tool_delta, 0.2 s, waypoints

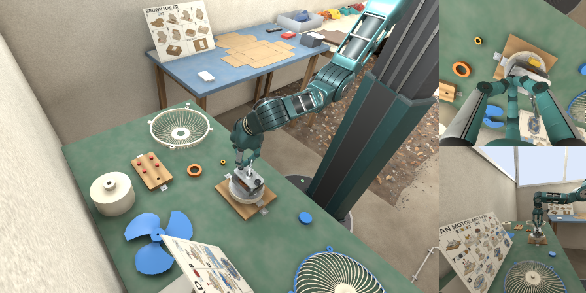R 101 576 529, -1 100 -2, 55 -1 -84, 0, tips 0 -6 152, 7 4 153, -6 4 152. Base. Camera 1479, 3 69 72, 100 -5 0

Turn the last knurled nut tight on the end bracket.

R502499507501502561507t500515492i481489487m518490488 B500500500
